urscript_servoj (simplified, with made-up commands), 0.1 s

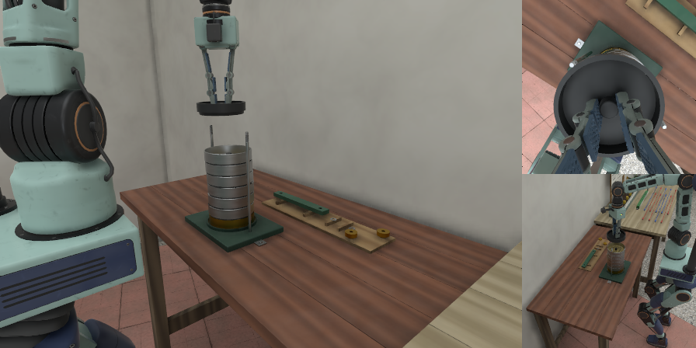R joints -49 3 -29 103 1 74 -30, 400 142 334, 0 0 -100, 76 -65 0, 20. Torso joints 320. Base. Camera -24 -561 373, 59 76 -27, 79 -62 -2
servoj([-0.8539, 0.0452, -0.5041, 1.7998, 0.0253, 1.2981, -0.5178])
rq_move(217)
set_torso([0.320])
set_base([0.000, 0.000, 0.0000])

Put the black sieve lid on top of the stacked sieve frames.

servoj([-0.8281, 0.0564, -0.5136, 1.8815, 0.0267, 1.2068, -0.5544])
rq_move(252)
